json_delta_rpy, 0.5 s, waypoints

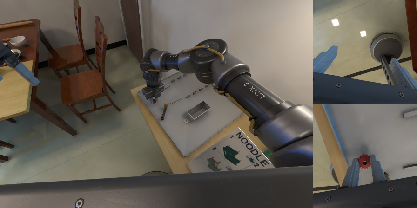R 576 -13 41, 0 0 -100, 50 -87 0, 23. L 422 399 395, 0 0 -100, -17 -98 0, 110. Base. Head -3 56. Camera 121 -3 677, 56 -3 -83, -5 -100 0

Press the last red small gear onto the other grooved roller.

{"right": {"position": {"x": 8.3, "y": -45.8, "z": 45.4}, "rotation": {"roll": 0.0, "pitch": 0.1, "yaw": -0.6}, "grip": 0.00}, "left": {"position": {"x": -0.5, "y": 0.0, "z": 0.1}, "rotation": {"roll": 0.4, "pitch": 0.2, "yaw": 0.1}}}
